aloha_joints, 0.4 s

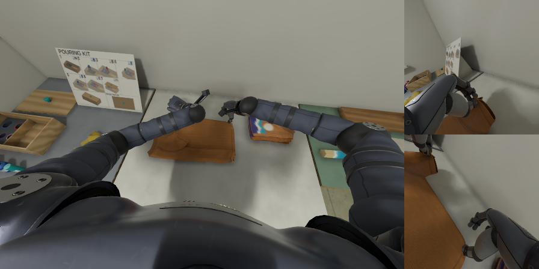R joints 66 32 -92 92 39 -50 52, 575 -61 53, 0 0 -100, 91 42 0, 43, tips 15 18 124, 23 76 125, 6 76 125, -10 40 66, -21 39 59. L joints 40 24 -65 97 -14 -110 118, 576 197 95, 44 18 -88, -34 -87 -35, 0, tips 17 -44 122, 24 -57 125, 6 -55 124, -10 -43 56, -22 -42 51. Torso joints 744. Base. Head 8 60. Camera 116 9 638, 49 7 -87, 14 -99 0
[0.705, 0.416, -1.129, 1.689, -0.248, -1.924, 2.061, 0.00, 0.017, -0.044, 0.122, 0.024, -0.057, 0.125, 0.006, -0.055, 0.124, -0.010, -0.043, 0.056, -0.022, -0.042, 0.051, 1.151, 0.550, -1.600, 1.612, 0.684, -0.877, 0.914, 0.45, 0.015, 0.018, 0.124, 0.023, 0.076, 0.125, 0.006, 0.076, 0.125, -0.010, 0.040, 0.066, -0.021, 0.039, 0.059, 0.744, 0.000, 0.000, 0.000, 0.141, 1.049]

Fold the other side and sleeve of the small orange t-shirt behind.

[0.623, 0.463, -1.192, 1.835, -0.470, -1.972, 2.195, 0.00, 0.018, -0.058, 0.116, 0.022, -0.048, 0.122, 0.006, -0.049, 0.121, -0.010, -0.043, 0.056, -0.022, -0.042, 0.051, 1.150, 0.550, -1.600, 1.611, 0.682, -0.877, 0.915, 0.45, 0.015, 0.018, 0.124, 0.023, 0.076, 0.126, 0.006, 0.076, 0.125, -0.010, 0.040, 0.066, -0.021, 0.039, 0.058, 0.744, 0.000, 0.000, 0.000, 0.143, 1.047]
